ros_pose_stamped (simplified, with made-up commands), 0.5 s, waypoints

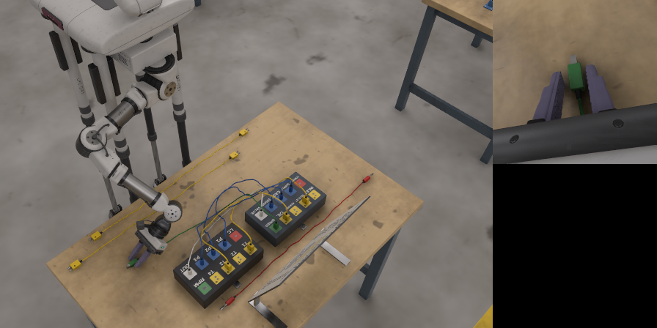R 606 -447 15, -2 -82 -58, -100 4 -1, 28. Base. Camera 1511 -815 1649, -45 45 -77, 70 71 1
pose: {position: {x: 0.6058, y: -0.4467, z: 0.0152}, orientation: {x: 0.616, y: -0.640, z: 0.321, w: 0.328}}
gripper: {position: 0.0278}
base: {forward: 0.0000, left: 0.0000, turn_left: 0.000}

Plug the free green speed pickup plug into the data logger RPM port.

pose: {position: {x: 0.6051, y: -0.4484, z: 0.0133}, orientation: {x: 0.616, y: -0.640, z: 0.321, w: 0.328}}
gripper: {position: 0.0000}
base: {forward: 0.0006, left: 0.0005, turn_left: 0.000}
